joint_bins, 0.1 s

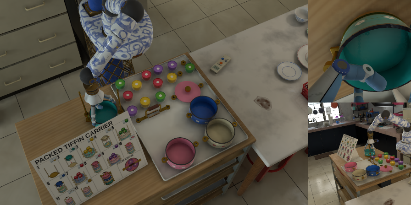R joints -2 53 -53 108 -120 -50 70, 423 -273 62, 4 0 -100, 89 46 3, 115, tips 0 28 103, 74 40 144, -74 40 144. Torso joints 582. Base. Camera 1308 -420 1419, -49 25 -84, 46 89 -1

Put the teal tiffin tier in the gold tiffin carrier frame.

128 128 128 128 128 128 128 178 128 128 128 128 128 128 128 128 128 128 128 128 128
